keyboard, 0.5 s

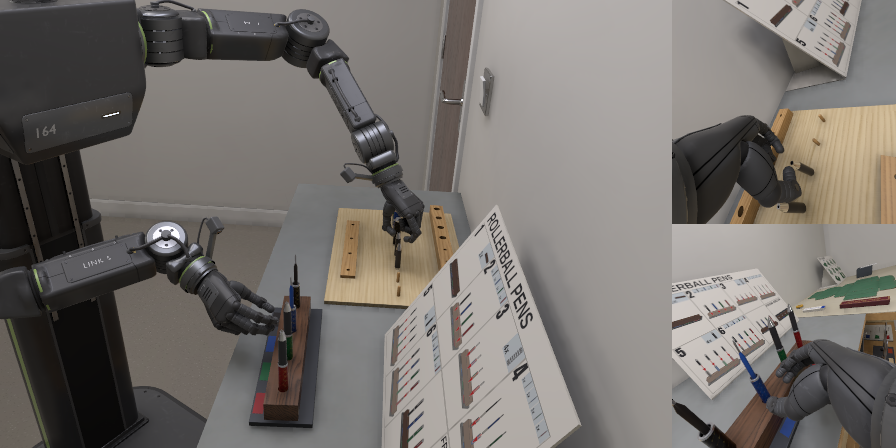R -96 543 716, 83 53 16, 19 1 -98, 26, tips 13 20 104, 19 58 105, 5 59 105, -8 34 55, -18 33 50. L 139 538 967, -1 100 0, -72 -1 70, 11, tips 15 -23 90, 14 -57 91, 6 -36 62, -8 -34 55, -18 -33 50. Base. Camera 616, 1 46 89, 100 -2 0

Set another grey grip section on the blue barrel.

R> d29 f1 w5 L> d1 f32 s1 x1
